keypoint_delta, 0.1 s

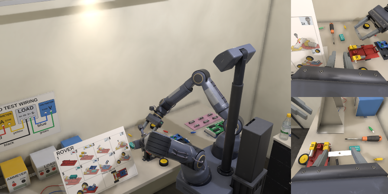R -11 1106 1586, -58 64 -50, -65 0 76, 73. L -51 1063 1404, -27 64 72, 94 -1 35, 23. Base. Camera 1232, -1 47 88, 100 1 0

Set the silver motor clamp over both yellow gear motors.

R512494444485499511505500502 L500500500
